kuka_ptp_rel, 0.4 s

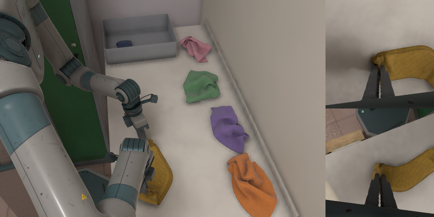R joints 37 69 -84 129 44 -63 105, 342 -333 71, 6 9 -99, 61 79 11, 5. L joints 12 0 -54 101 11 -94 65, 400 -119 21, 12 -21 -97, 14 -96 23, 5. Torso joints 938. Base. Camera 258 -855 1029, 20 65 -73, 95 -30 -1

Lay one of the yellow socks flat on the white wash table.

R: PTP_REL {A1 2.19, A2 -4.92, A3 0.11, A4 -1.96, A5 1.04, A6 0.31, A7 -4.31}
R: GRIP(4.3)
L: PTP_REL {A1 -1.88, A2 2.39, A3 1.93, A4 1.93, A5 2.87, A6 5.51, A7 -1.56}
L: GRIP(2.8)
